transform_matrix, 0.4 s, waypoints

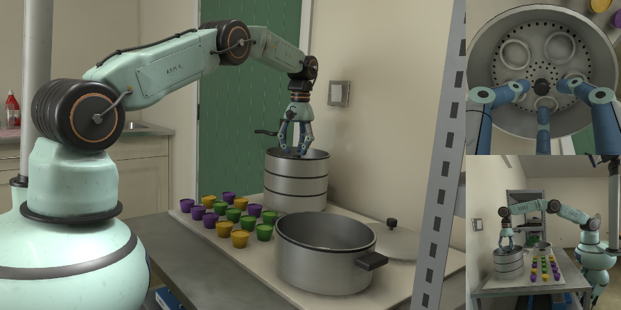R 653 175 197, 0 0 -100, 0 100 0, 40, tips 0 -28 147, 24 14 147, -24 14 147. Base. Camera -121 -662 394, 53 83 -19, 85 -53 3
matrix: -1.000 0.000 0.000 0.653 0.000 1.000 0.000 0.175 0.000 0.000 -1.000 0.197; gripper: 0.040; thumb: 0.000 -0.028 0.147; index: 0.024 0.014 0.147; middle: -0.024 0.014 0.147
base: 0.000 0.000 0.000

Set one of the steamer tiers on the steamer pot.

matrix: -1.000 0.000 0.000 0.655 0.000 1.000 0.001 0.172 0.000 0.001 -1.000 0.171; thumb: 0.000 -0.029 0.147
